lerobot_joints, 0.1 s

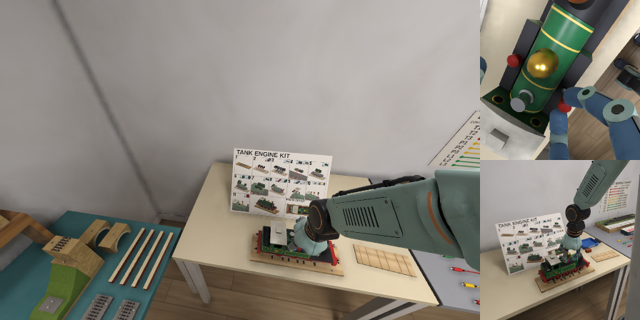R joints -11 4 134 -5 21 -165, 355 74 142, 20 4 -98, -98 0 -20, 56, tips 0 -80 146, 13 5 148, -13 6 149. Torso joints 256. Base. Camera 58 224 716, 77 12 -63, 16 -99 0
{"j1.pos": -11.4, "j2.pos": 4.1, "j3.pos": 134.1, "j4.pos": -4.5, "j5.pos": 21.4, "j6.pos": -164.9, "grip.pos": 39, "thumb_x.pos": 0.0, "thumb_y.pos": -80.0, "thumb_z.pos": 146.2, "index_x.pos": 12.6, "index_y.pos": 5.3, "index_z.pos": 148.2, "middle_x.pos": -13.1, "middle_y.pos": 5.9, "middle_z.pos": 148.7, "t1.pos": 256.2, "forward.pos": 0.0, "left.pos": 0.0, "turn_left.pos": 0.0}

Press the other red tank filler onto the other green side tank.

{"j1.pos": -11.3, "j2.pos": 4.1, "j3.pos": 134.1, "j4.pos": -4.1, "j5.pos": 21.4, "j6.pos": -165.2, "grip.pos": 29, "thumb_x.pos": 0.0, "thumb_y.pos": -80.2, "thumb_z.pos": 146.1, "index_x.pos": 7.1, "index_y.pos": 4.5, "index_z.pos": 146.1, "middle_x.pos": -8.6, "middle_y.pos": 4.6, "middle_z.pos": 147.4, "t1.pos": 256.2, "forward.pos": 0.0, "left.pos": 0.0, "turn_left.pos": 0.0}
